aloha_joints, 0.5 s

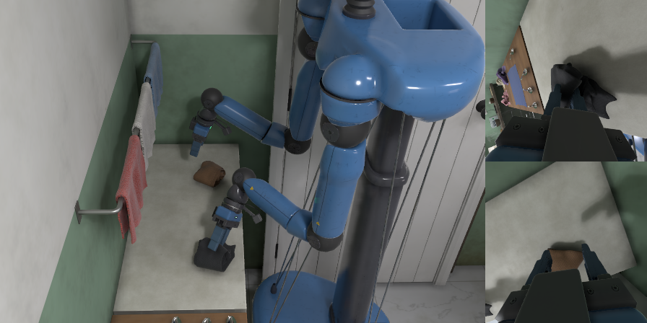R joints 18 -1 118 1 -101 -3, 452 -333 892, 26 -7 -96, -26 -97 0, 60. L joints -49 -5 100 -43 -102 6, 384 94 827, 40 55 -73, -43 -59 -68, 22. Torso joints 698. Base. Camera 364 1187 2014, -4 -79 -62, -100 4 2
[-0.852, -0.088, 1.753, -0.750, -1.789, 0.097, 0.24, 0.311, -0.024, 2.055, 0.009, -1.757, -0.047, 0.64, 0.698, 0.000, 0.000, 0.000]

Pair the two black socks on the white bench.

[-0.725, -0.107, 1.930, -0.492, -1.818, -0.014, 0.37, 0.312, -0.023, 2.054, 0.009, -1.757, -0.047, 0.64, 0.698, 0.000, 0.000, 0.000]
